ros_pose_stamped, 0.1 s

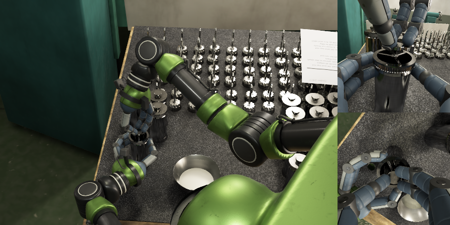R 696 -78 143, 0 -1 -100, 9 -100 1, 7, tips 0 -13 145, 12 10 146, -12 12 146. L 691 -74 98, 63 -78 -1, -78 -63 0, 45, tips 0 30 144, 12 -33 147, -12 -31 146. Camera -161 511 1157, 57 -46 -68, -64 -77 -1
right_pose: {position: {x: 0.6963, y: -0.0778, z: 0.1431}, orientation: {x: 0.999, y: 0.044, z: 0.001, w: 0.004}}
right_gripper: {position: 0.0072}
right_thumb: {thumb_x: 0.0000, thumb_y: -0.0132, thumb_z: 0.1448}
right_index: {index_x: 0.0115, index_y: 0.0105, index_z: 0.1458}
right_middle: {middle_x: -0.0115, middle_y: 0.0118, middle_z: 0.1457}
left_pose: {position: {x: 0.6909, y: -0.0736, z: 0.0975}, orientation: {x: 0.643, y: -0.306, z: 0.634, w: 0.303}}
left_gripper: {position: 0.0450}
left_thumb: {thumb_x: 0.0000, thumb_y: 0.0301, thumb_z: 0.1443}
left_index: {index_x: 0.0115, index_y: -0.0331, index_z: 0.1465}
left_middle: {middle_x: -0.0115, middle_y: -0.0308, middle_z: 0.1460}

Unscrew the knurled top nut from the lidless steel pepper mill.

right_pose: {position: {x: 0.6956, y: -0.0784, z: 0.1392}, orientation: {x: 0.998, y: 0.060, z: 0.002, w: 0.000}}
right_gripper: {position: 0.0000}
right_thumb: {thumb_x: 0.0000, thumb_y: -0.0100, thumb_z: 0.1438}
right_index: {index_x: 0.0115, index_y: 0.0095, index_z: 0.1454}
right_middle: {middle_x: -0.0115, middle_y: 0.0103, middle_z: 0.1456}
left_pose: {position: {x: 0.6909, y: -0.0749, z: 0.0952}, orientation: {x: 0.644, y: -0.307, z: 0.632, w: 0.303}}
left_gripper: {position: 0.0302}
left_thumb: {thumb_x: 0.0000, thumb_y: 0.0039, thumb_z: 0.1351}
left_index: {index_x: 0.0115, index_y: -0.0099, index_z: 0.1410}
left_middle: {middle_x: -0.0115, middle_y: -0.0093, middle_z: 0.1401}
